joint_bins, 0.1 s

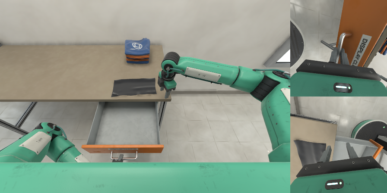R joints 76 33 -85 102 -102 89 -42, 565 -112 885, 0 0 -100, -94 -34 0, 51. L joints 42 29 -132 128 -25 -109 31, 255 131 692, 75 1 -67, 67 1 75, 12. Torso joints 624. Base. Head 0 52. Camera 130 0 1408, 61 0 -79, 0 -100 0

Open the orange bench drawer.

128 128 128 128 128 128 128 118 128 128 128 128 128 128 128 0 128 128 128 128 128 128
